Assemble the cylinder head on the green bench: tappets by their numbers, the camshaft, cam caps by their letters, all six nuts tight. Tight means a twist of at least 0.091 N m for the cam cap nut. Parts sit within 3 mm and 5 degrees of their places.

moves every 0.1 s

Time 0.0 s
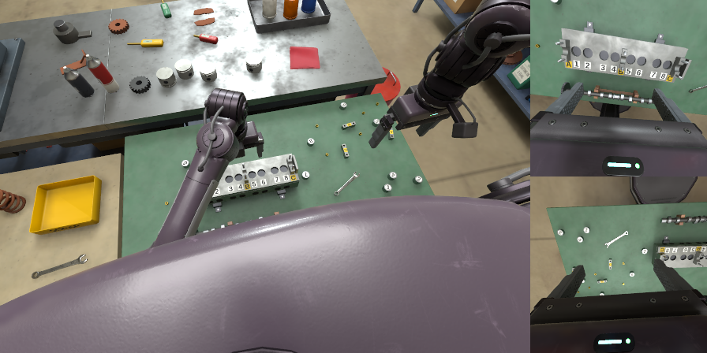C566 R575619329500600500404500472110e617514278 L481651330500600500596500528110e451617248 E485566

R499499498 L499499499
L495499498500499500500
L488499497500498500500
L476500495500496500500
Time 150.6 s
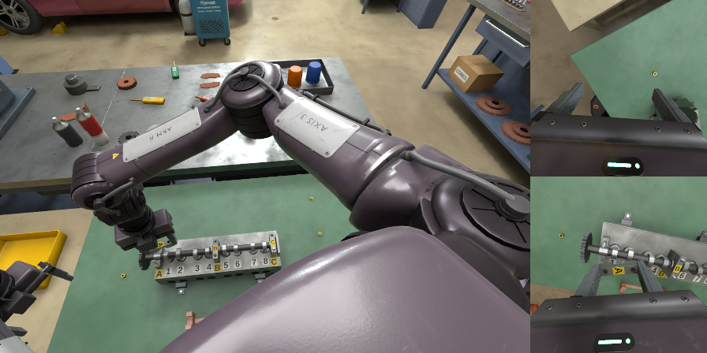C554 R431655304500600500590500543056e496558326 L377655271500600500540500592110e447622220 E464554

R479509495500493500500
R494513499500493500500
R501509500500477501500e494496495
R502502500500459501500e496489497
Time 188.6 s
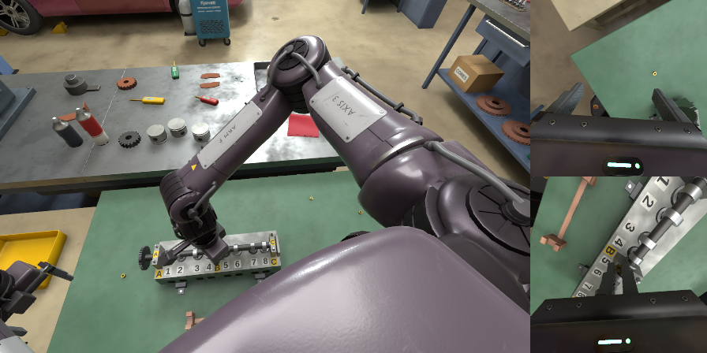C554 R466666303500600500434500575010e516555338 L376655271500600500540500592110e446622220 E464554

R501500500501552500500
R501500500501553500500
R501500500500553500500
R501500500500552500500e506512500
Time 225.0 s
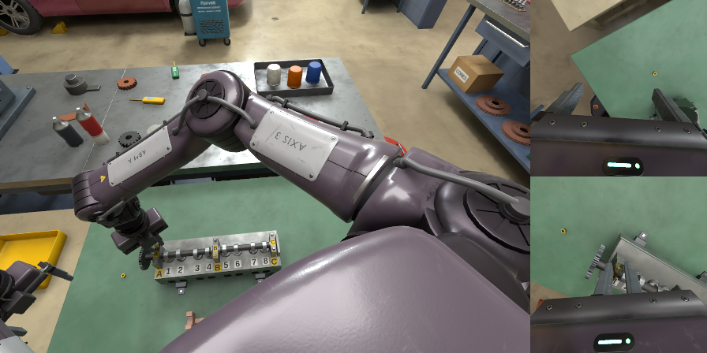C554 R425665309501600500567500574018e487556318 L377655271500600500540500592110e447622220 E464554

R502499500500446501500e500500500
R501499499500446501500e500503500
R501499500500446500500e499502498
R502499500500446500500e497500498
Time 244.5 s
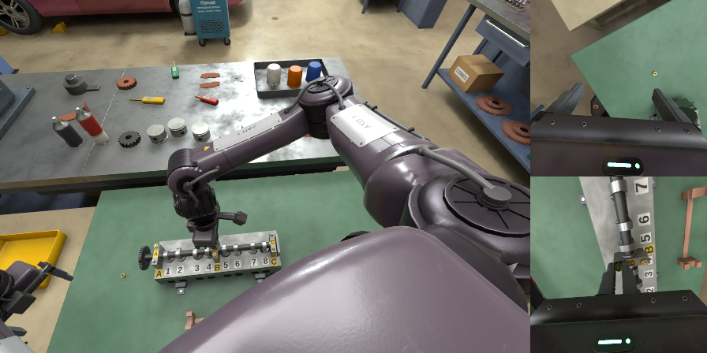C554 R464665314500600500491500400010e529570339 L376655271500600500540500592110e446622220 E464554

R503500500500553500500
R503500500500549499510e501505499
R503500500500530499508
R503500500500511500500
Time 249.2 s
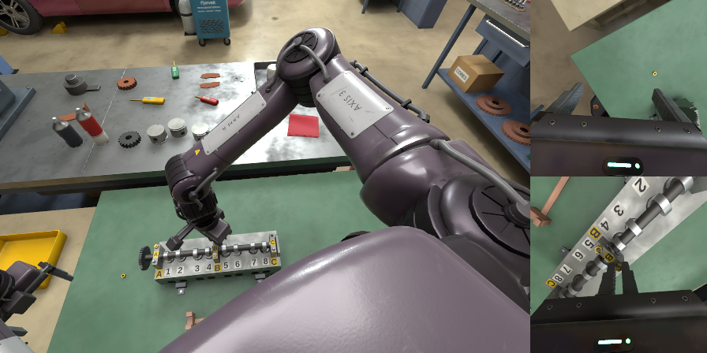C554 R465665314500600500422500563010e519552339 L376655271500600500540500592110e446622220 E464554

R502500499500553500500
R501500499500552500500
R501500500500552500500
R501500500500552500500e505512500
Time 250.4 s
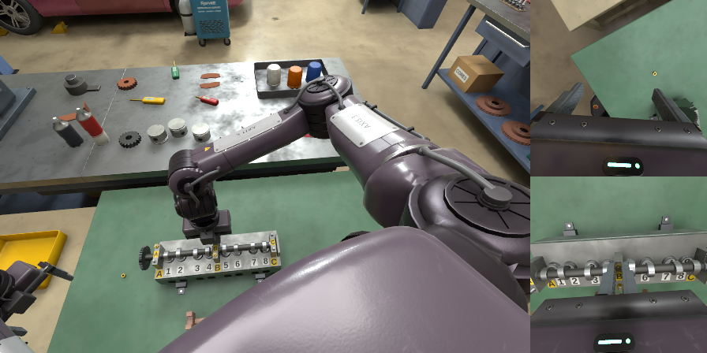C554 R465665313500600500600500505010e529570339 L376655271500600500540500592110e446622220 E464554

R502500501501553500500
R502500501501553500500e498499500
R503500501500552500500e497497500
R503500501500551499500e499500500
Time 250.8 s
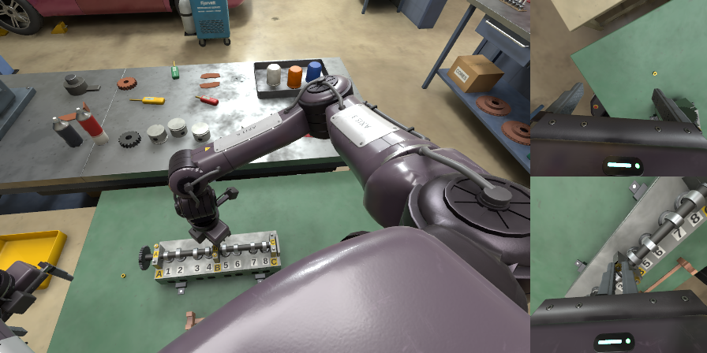C554 R465665313500600500579500438010e529570340 L376655271500600500540500592110e446622220 E464554

R503500501500552499500e498500500
R503500501500553499500
R503500500500552499500e498499500
R503500500501552500500e498498500
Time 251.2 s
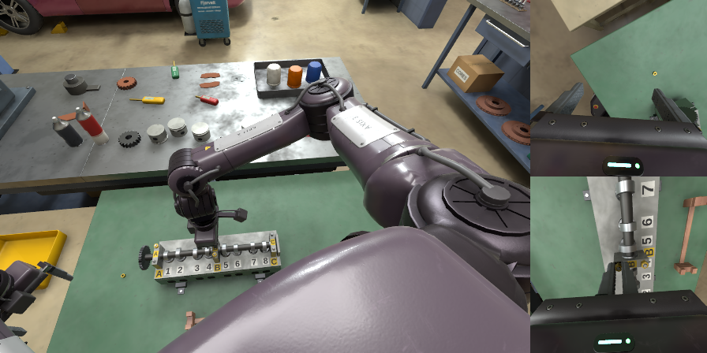C554 R464665314500600500500500400010e529570339 L376655271500600500540500592110e446622220 E464554

R503500500501552499500e498499500
R503500500500548499510e498499500
R503500500500530500508
hold
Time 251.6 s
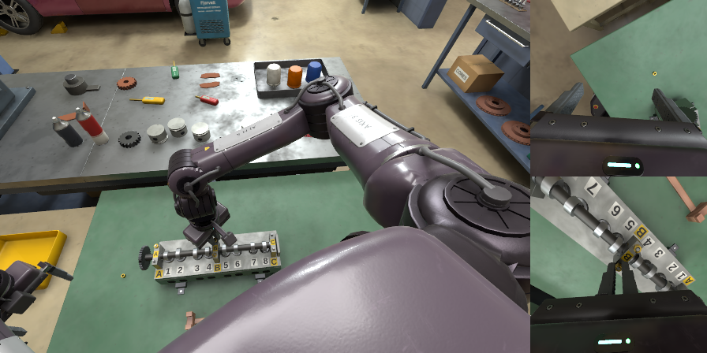C554 R465665314500600500439500421010e529570339 L376655271500600500540500592110e446622220 E464554

hold
R502500499
hold
R500499499500496500500
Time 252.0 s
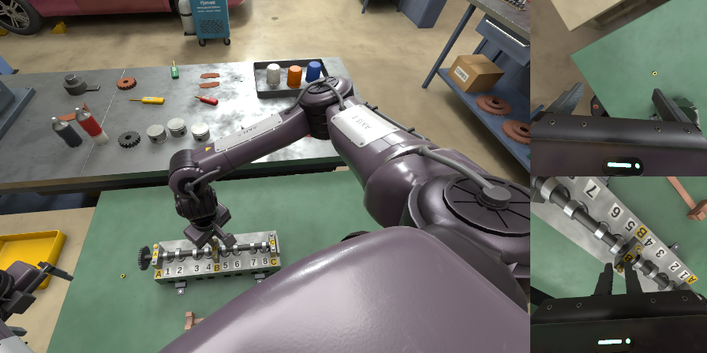C554 R465665314500600500438500421018e529570339 L376655271500600500540500592110e446622220 E464554

R500499499500478500500
R500499499500458500500e493490501
R501500499500449500500
R501499499500448500500e491486501
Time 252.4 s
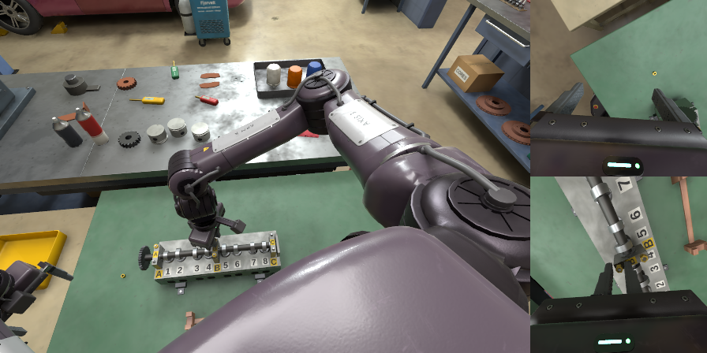C554 R465665314500600500487500401018e527567340 L376655271500600500540500592110e446622220 E464554

R501499499500448500500
R501499500500448500500
R501500499500448500500
R500499499500448500500e491485500
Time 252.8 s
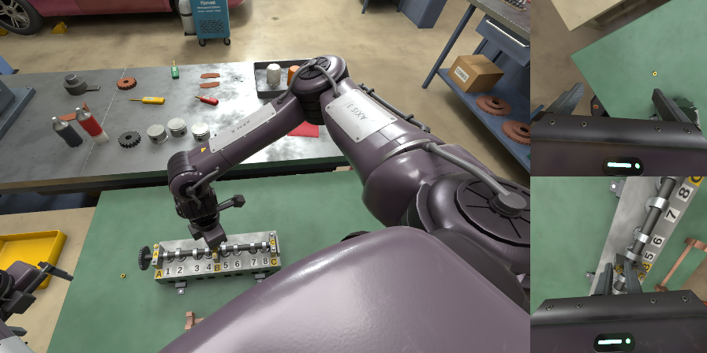C554 R465665314500600500554500416018e524561340 L376655271500600500540500592110e446622220 E464554

R501499500500447500500
R501499500500448500500
R501499499500448500500e490487498
R500499499500448500500
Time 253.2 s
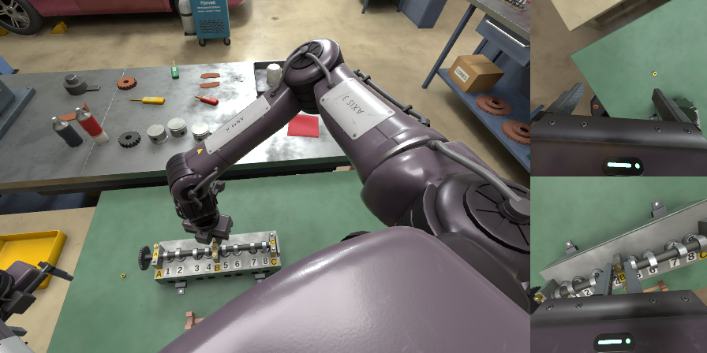C554 R465665314500600500600500492018e520555340 L376655271500600500540500592110e446622220 E464554

R501499499500448500500
R501499499500448500500
R501500499500448500500e495494499
R501500500500448500500e501502500 Le498500502
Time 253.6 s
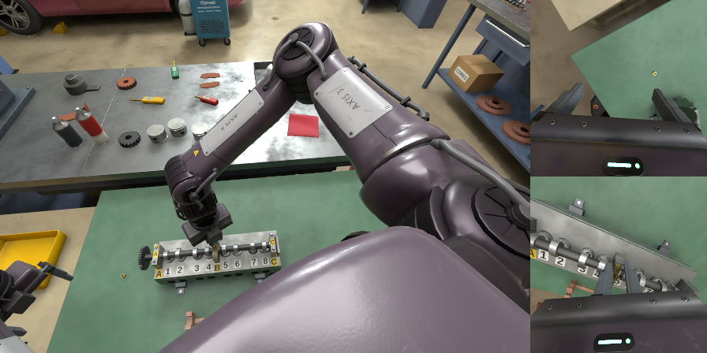C554 R465665314500600500575499566018e517550339 L376655271500600500540500592110e446622220 E464554

R501499500500448500500e501502500 Le498498502
R500499500499448500500e500501500 Le498498500
R501500499499448500500
R501500499500448500500e498498500
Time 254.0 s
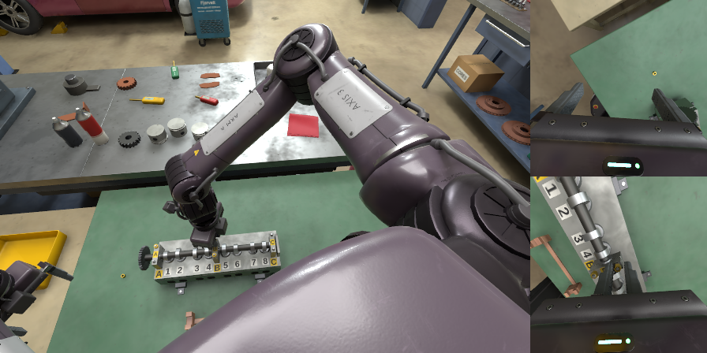C554 R465665314501600500515500599018e517550339 L376655271500600500540500592110e446622220 E464554

R501499499500448500500e501503500 Le498500502
R501499499500448500500e500501501
R501499500500448500500e501502500 Le498498501
R501500500500448500500e499501500
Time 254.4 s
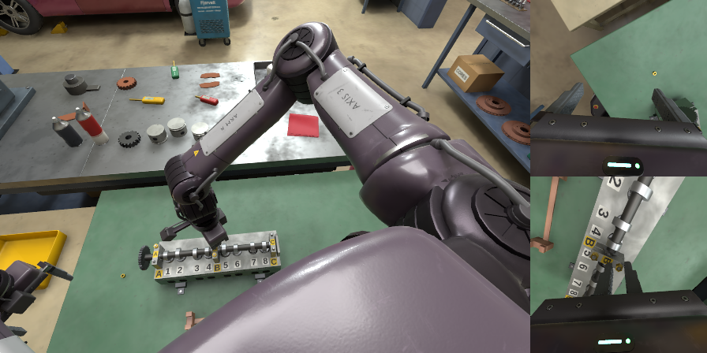C554 R465665314501600500431500572018e518550339 L376655271500600500540500592110e446622220 E464554

R501500500500448500500e500501500 Le498500502
R500499499500451500500
R501499499500470500500
hold
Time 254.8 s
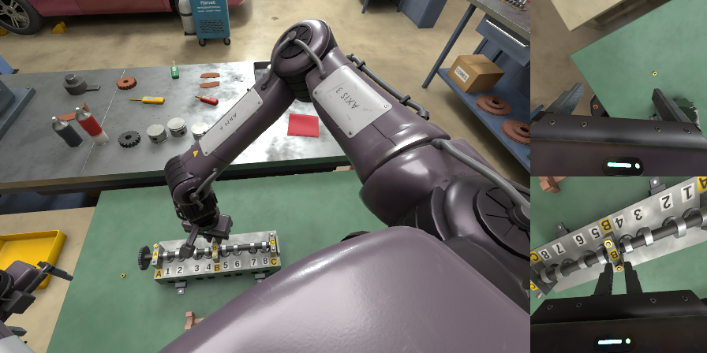C554 R465665314500600501402500517018e517549339 L376655271500600500539500592110e446622220 E464554

hold
R501499500500500500483
hold
hold
R500500499
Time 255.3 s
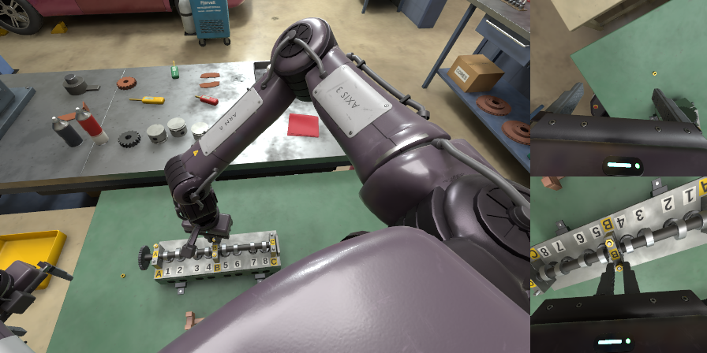C554 R465665314500600501401500514010e517548339 L376655271500600500540500592110e446622220 E464554

hold
hold
hold
hold
R502500499500522500500
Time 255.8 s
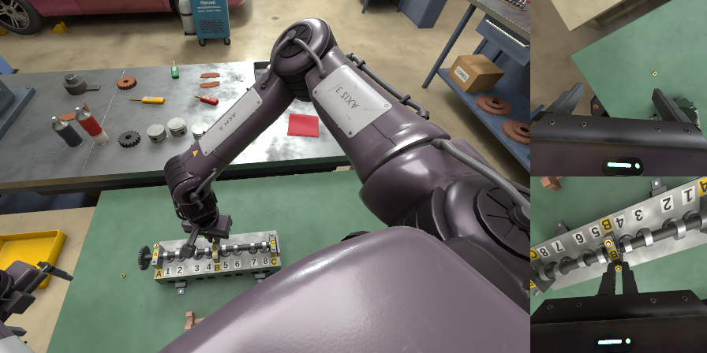C554 R465665314500600501402500519010e517548339 L376655271500600500540500592110e446622220 E464554

R502500499500545500500
R502500499500552500500
R502500499500552500500
R501500499500553500500
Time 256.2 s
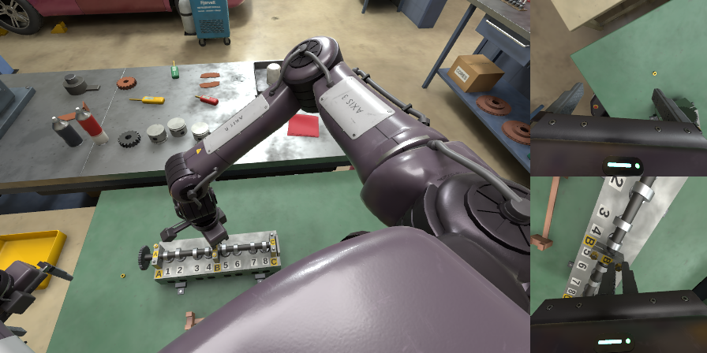C554 R465665314501600500436500577010e521555340 L376655271500600500540500592110e446622220 E464554

R501500499500553501500
R501500499500552501500
R501500500500552500500
R501500500500552500500e504511499
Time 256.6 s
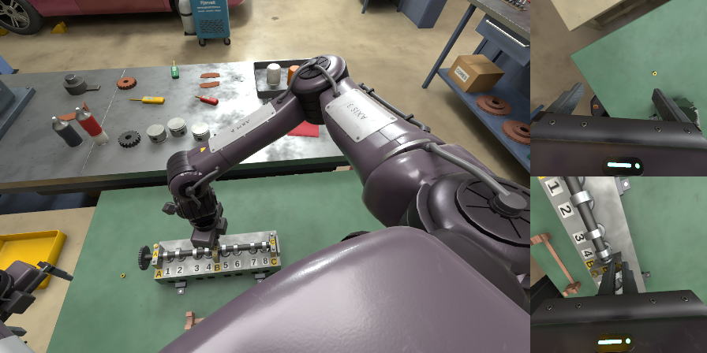C554 R465665313500600500522500598010e525562340 L376655271500600500540500592110e446622221 E464554

R501500500500552500500
R501500500500552500500
R501500501501552500500
R501500501501552500500
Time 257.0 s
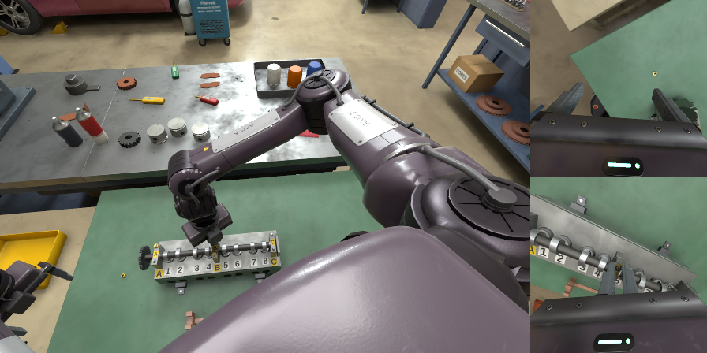C554 R465665313500600500585500552010e527567340 L376655271500600500540500592110e446622221 E464554

R501500501501553500500
R502500501500553500500e500503499
R502500501500552500500e498498500
R502500501501552500500e499502499
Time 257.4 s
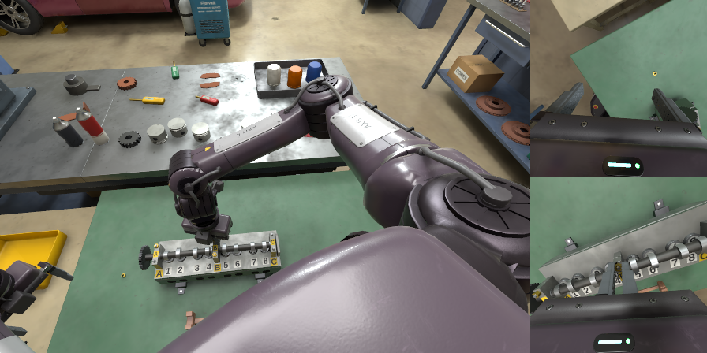C554 R465665313500600500597500474010e529570340 L376655271500600500540500592110e446622221 E464554

R503500501501552499500e498499500
R503500501500552499500
R503500501500552499500e498499500
R503500501500552499500
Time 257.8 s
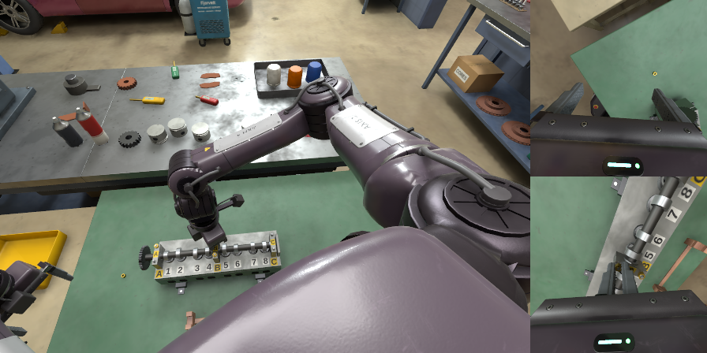C554 R464665313500600500549500413010e529570339 L376655271500600500540500592110e447622221 E464554

R503500501500552499500e499499500
R504500501500552500500e498497500
R504500500500552500500e499499500
R504500500500552499500e498500500
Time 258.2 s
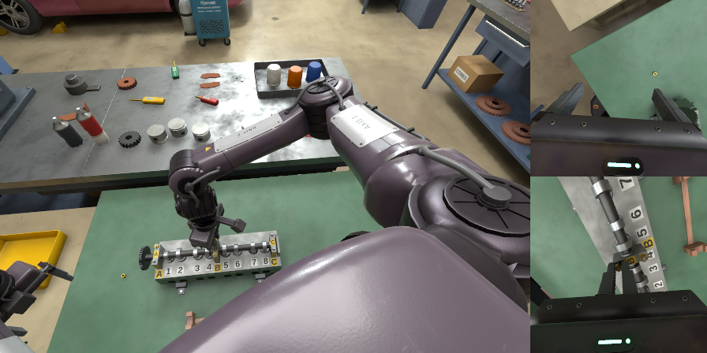C554 R465665314499600500480500402010e529570339 L377655271500600500540500592110e447622220 E464554

R504500500500548499510e499503499
R504500499500530499508e500503499
hold
R503500499
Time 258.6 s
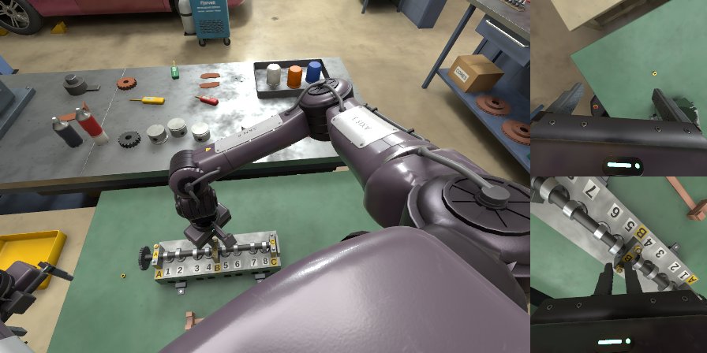C554 R465666314500600500438500421018e529571339 L376655271500600500540500592110e446622220 E464554

R501499500500496500500
R500499500500478500500
R500500499500458500500
R500500499500449500500
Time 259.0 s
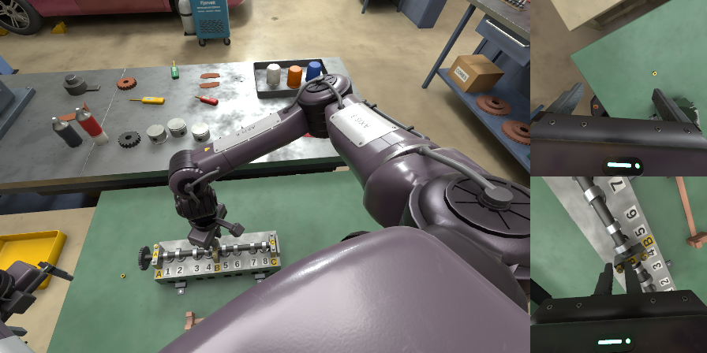C554 R465666314500600500468500405018e528569339 L376655271500600500540500592110e446622220 E464554

R500499499500448500500e492486502
R500499499500448500500
R501499499500448500500
R501499499500448500500e494487501
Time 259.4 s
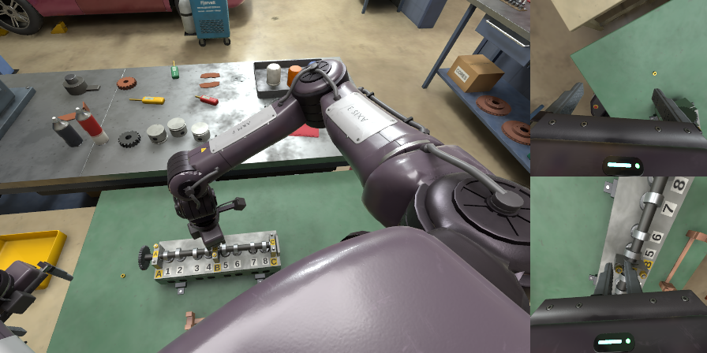C554 R465665314501600500554500416018e525564340 L376655271500600500540500592110e446622220 E464554

R501499499500447500500
R501499499500448500500
R501499499500448500500e493485500
R501499500500448500500
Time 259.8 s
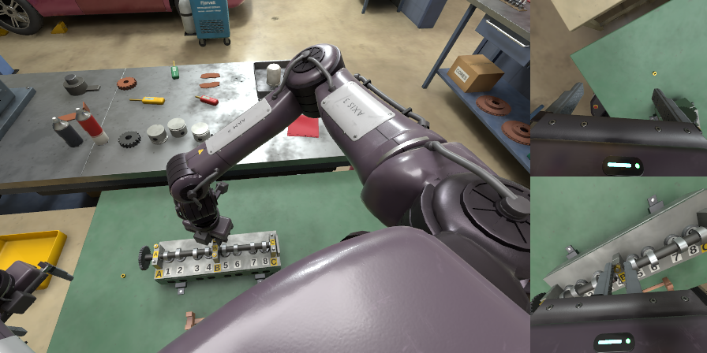C554 R465666314500600500598500482018e522558340 L376655271500600500540500592110e446622220 E464554

R500500500500448500500
R501500499500448500500e490484498
R501499499499448500500
R501499499500448500500e496494499 Le498500502
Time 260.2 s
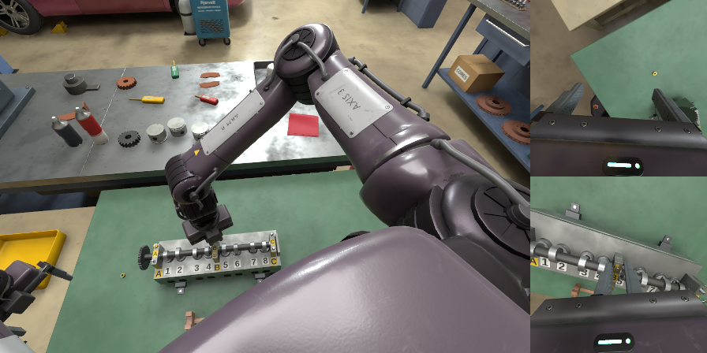C554 R465665314501600500581500558018e518550339 L376654271500600500540500592110e446622221 E464554

R500499499500448500500e499499499 Le497497497
R501500500500448500500e499501500 Le496498497
R501500500500448500500e501502500 Le497499501
R501499499500448500500e500500500 Le498500501
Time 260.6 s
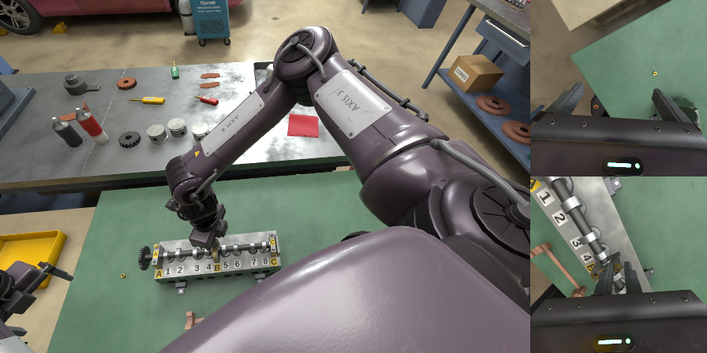C554 R465666314500600501524499597018e518551339 L376655271500600500540500592110e446622220 E464554

R500499499499448500500e500501500 Le498500499
R501499499499448500500e500501500 Le498500499
R501499499500448500500e500501500 Le498500499
R501499500500448500500
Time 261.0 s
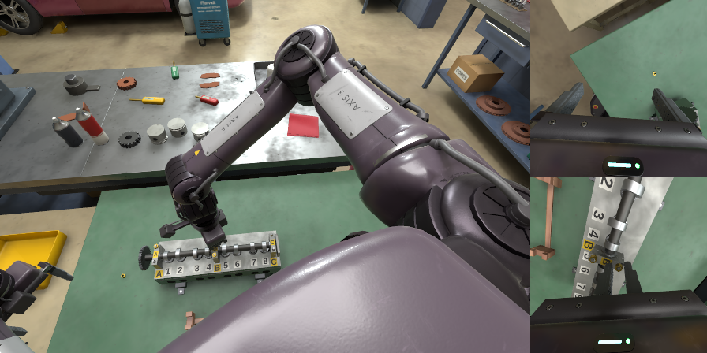C554 R465666314500600500447500585018e518551339 L376655271500600500539500592110e446622219 E464554

R501499499500500500500e500502500
Re502503501
hold
hold
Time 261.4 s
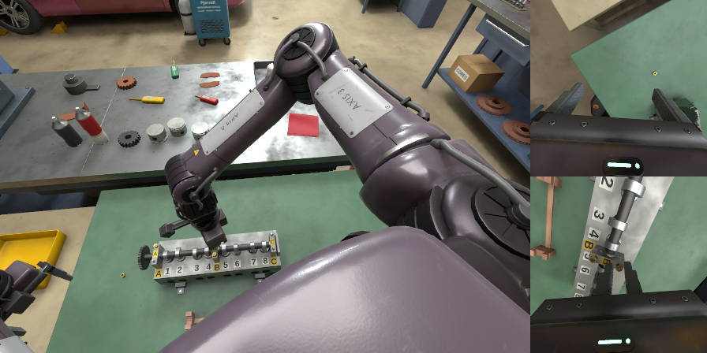C554 R465665313500600500447500585018e518550339 L376654271500600500540500592110e446622219 E464554

hold
R501500500500497500500 L500499499
R500500500500484500500 L496499500502500502500
R500499500500469500500e499501500 L490499500504500503500e497499499
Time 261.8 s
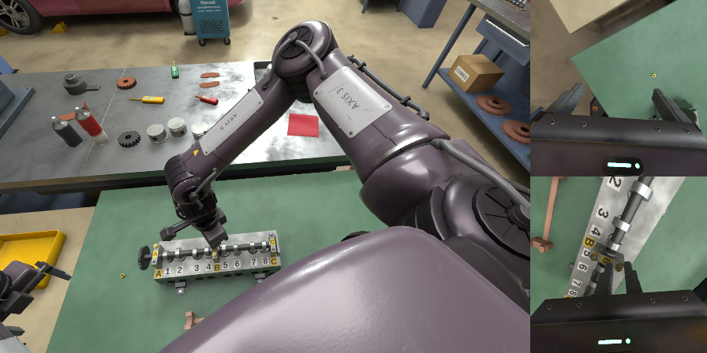C554 R465665314500600500433500574018e517549339 L375654271499600502540499592110e446622219 E464554

R501499499500463500500 L488499499505500503500e496497499
R501500499500462500500e499501500 L488498500505500503500e496498500
R500499500500462500500e500503500 L488499500504500504500e496499500
R501499500500465500483 L489498500504500504500e496500500
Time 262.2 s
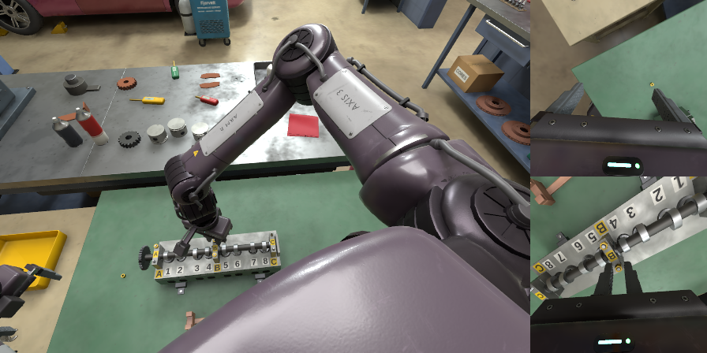C554 R465665314500600500403500525018e517550339 L369655271493599509540495592110e445622219 E464554

R501499500500478500500 L489497500505500503500
R501500499 L489498500505500503500
L494498500
hold
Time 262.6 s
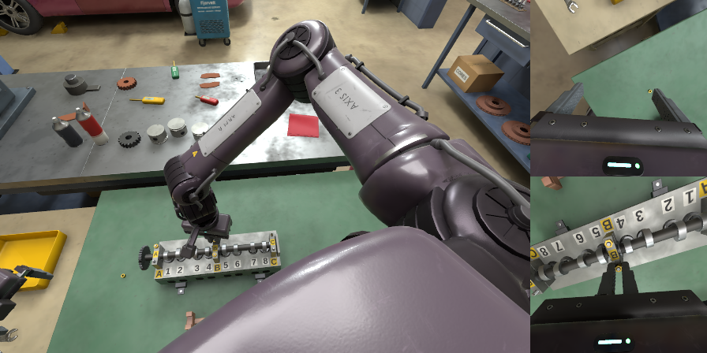C554 R465665314501600500401501513010e516549339 L365654271490599514540491591110e445622219 E464554

L501499499
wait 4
L501499500
L502499500
L502499500
L502499500
